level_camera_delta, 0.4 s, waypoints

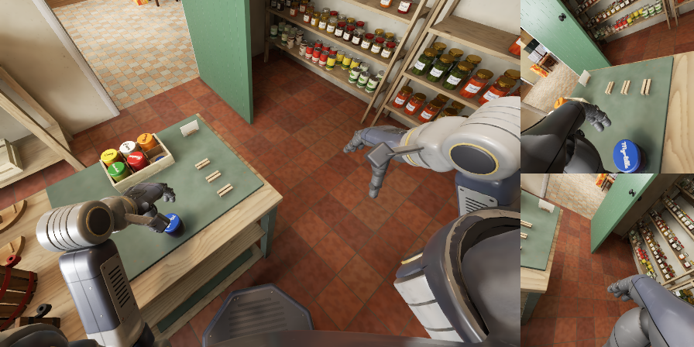R 215 380 270, 0 100 0, -18 0 98, 96, tips 15 -12 123, 21 106 124, 4 106 125, -13 107 122, -28 104 102. L -247 518 231, 0 100 0, -8 0 -100, 68, tips 15 -5 124, 23 -88 125, 6 -88 125, -10 -40 66, -21 -39 59. Base. Camera 1429, 0 83 56, 100 0 0

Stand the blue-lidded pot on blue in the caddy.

R500500500500500500500 L497546496500500500499t500500500m500500500r500499499l501500500 B500500500
